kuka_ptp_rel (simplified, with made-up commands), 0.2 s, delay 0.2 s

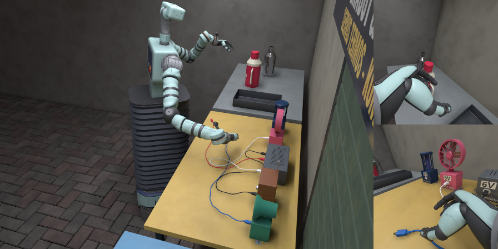R joints -14 50 33 71 140 -93 4, 298 -548 64, 10 78 -62, 99 -13 0, 31, tips 13 9 104, 13 69 105, 6 36 63. L joints 48 38 -18 131 60 -120 154, 519 146 350, 60 -60 -53, -71 -71 0, 32, tips 13 -9 104, 12 -70 105, 5 -37 62. Torso joints 284. Base. Camera -270 -2039 1033, 18 85 -49, 98 -21 1

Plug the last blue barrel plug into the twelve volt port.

R: PTP_REL {A1 2.51, A2 0.17, A3 -2.76, A4 -2.56, A5 1.56, A6 -4.21, A7 -1.65}
R: GRIP(31.3)
L: PTP_REL {A1 0.00, A2 0.00, A3 0.01, A4 0.06, A5 0.03, A6 -0.07, A7 0.05}
L: GRIP(31.7)
